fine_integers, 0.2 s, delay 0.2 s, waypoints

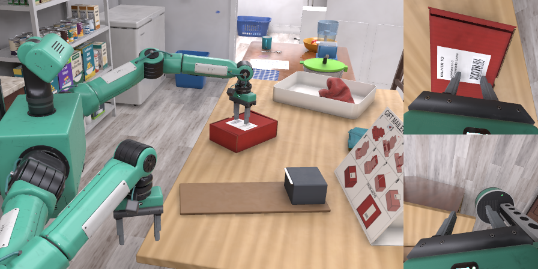R 327 -406 163, 0 0 -100, -100 -8 0, 72. L 753 443 87, -1 0 -100, -56 83 0, 47. Base. Camera 354 -1291 838, 12 90 -42, 99 -13 1
32742,-40648,16339,23100,-21238,-53,7154,75307,44275,8657,9148,-29990,-6,4741,0,0,0

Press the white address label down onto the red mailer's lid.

32712,-40572,16369,23159,-21264,71,7154,75333,44473,8857,9176,-30006,-39,4768,19,30,-7
